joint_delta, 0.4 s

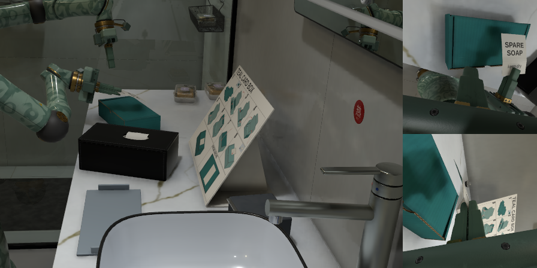R joints 59 2 -75 101 14 -129 26, 566 10 132, 95 -22 -22, 24 4 97, 0. L joints 104 41 -82 90 130 -96 82, 576 154 187, 9 -34 -93, 3 -94 35, 0. Torso joints 243. Base. Camera 213 -1659 658, 34 86 -37, 94 -35 5

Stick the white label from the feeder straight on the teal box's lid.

R500486479455484537515499 B500500500
